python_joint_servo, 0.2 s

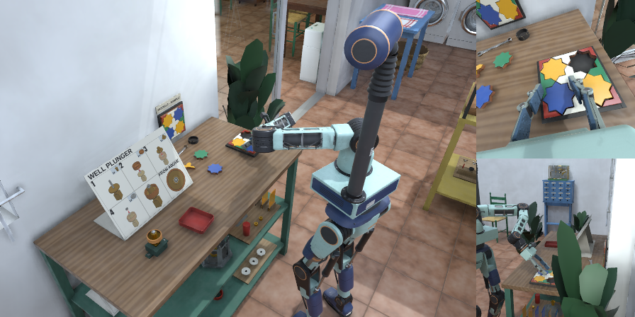R joints -58 90 -70 122 149 75 82, 606 70 48, 67 24 -70, 33 -94 -1, 64. Torso joints 440. Base. Camera -627 1073 1153, 64 -48 -61, -60 -80 0
arm.servo_j([-1.018, 1.573, -1.219, 2.122, 2.592, 1.302, 1.431])
arm.gripper.move(0.064)
torso.move(0.440)
base.move(0.000, 0.000, 0.000)

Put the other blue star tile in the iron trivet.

arm.servo_j([-1.031, 1.562, -1.240, 2.135, 2.572, 1.307, 1.444])
arm.gripper.move(0.094)
torso.move(0.443)
